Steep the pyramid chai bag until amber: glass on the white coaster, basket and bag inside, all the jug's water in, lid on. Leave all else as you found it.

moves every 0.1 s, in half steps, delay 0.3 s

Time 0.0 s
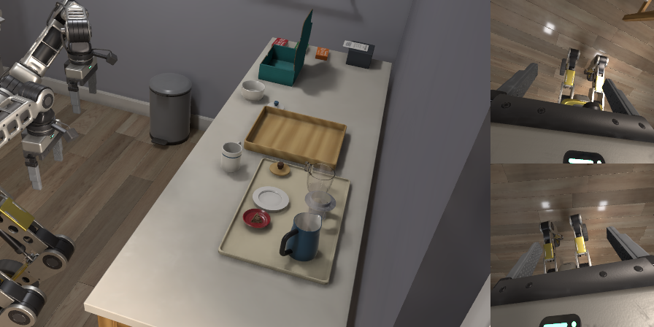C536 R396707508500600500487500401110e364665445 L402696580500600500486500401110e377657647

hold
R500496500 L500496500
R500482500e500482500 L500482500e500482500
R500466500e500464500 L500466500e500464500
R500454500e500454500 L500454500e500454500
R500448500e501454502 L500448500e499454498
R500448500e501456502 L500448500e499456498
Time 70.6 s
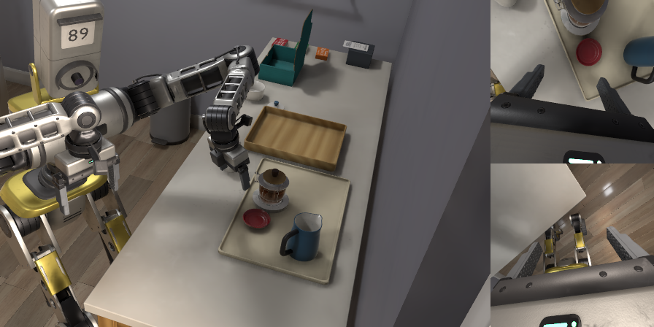C536 R434685461500600500432500426110e372643427 L514711523524595519562500421090e513656584

hold
hold
hold
hold
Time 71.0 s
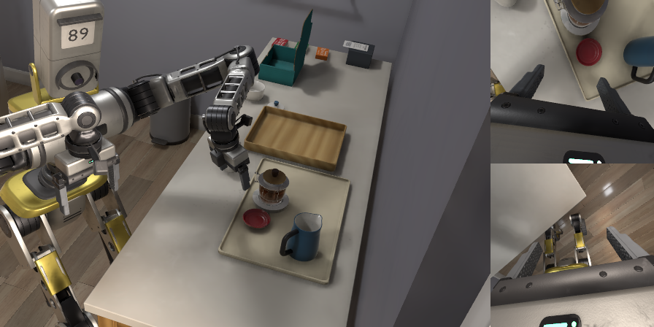C536 R434685461500600500432500426110e372643427 L514711523524595519562500421090e513656584

hold
hold
hold
hold
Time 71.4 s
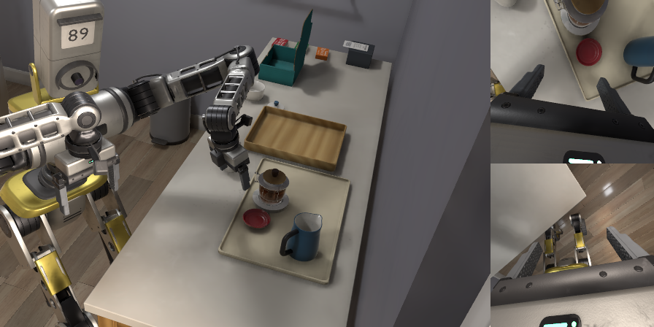C536 R434685461500600500432500426110e372643427 L514711523524595519562500421090e513656584

hold
hold
hold
hold
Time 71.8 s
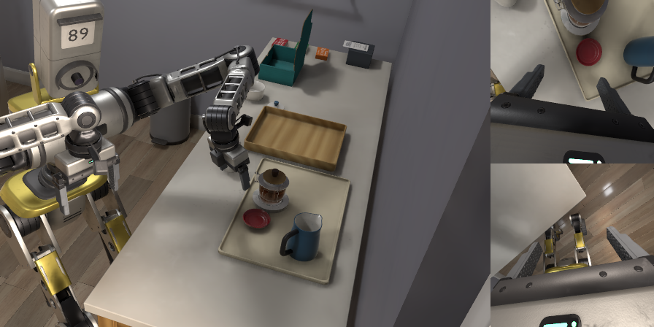C536 R434685461500600500432500426110e372643427 L514711523524595519562500421090e513656584

hold
hold
hold
hold
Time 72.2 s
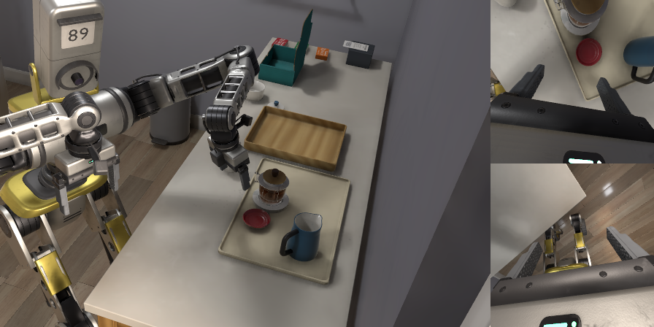C536 R434685461500600500432500426110e372643427 L514711523524595519562500421090e513656584

hold
hold
hold
hold
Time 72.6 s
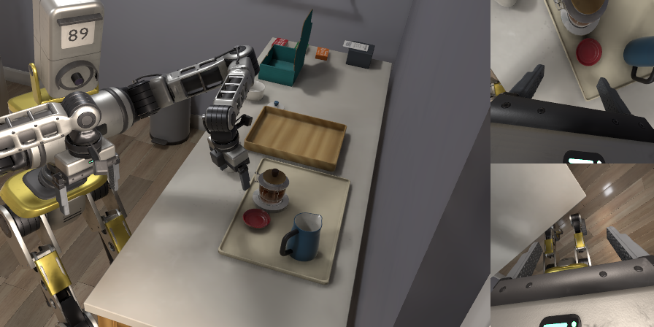C536 R434685461500600500432500426110e372643427 L514711523524595519562500421090e513656584

hold
hold
hold
hold
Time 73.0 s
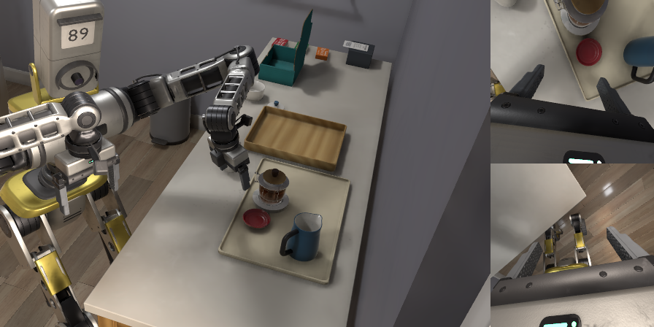C536 R434685461500600500432500426110e372643427 L514711523524595519562500421090e513656584

hold
hold
hold
hold
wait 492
done
